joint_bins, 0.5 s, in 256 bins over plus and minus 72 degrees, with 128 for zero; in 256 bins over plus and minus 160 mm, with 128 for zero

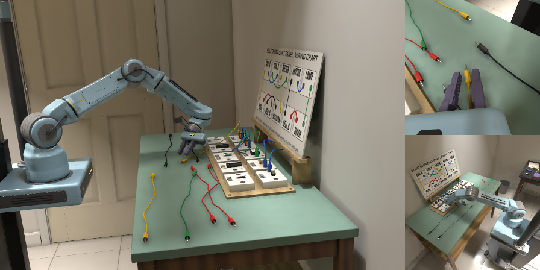R joints -33 62 -27 77 -43 107 -73, 551 69 842, -51 -64 -58, -78 62 1, 21. Torso joints 474. Base. Camera 468 -1476 1304, 11 96 -25, 99 -12 -6

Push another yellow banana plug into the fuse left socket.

128 128 128 129 129 126 130 74 128 128 128 128
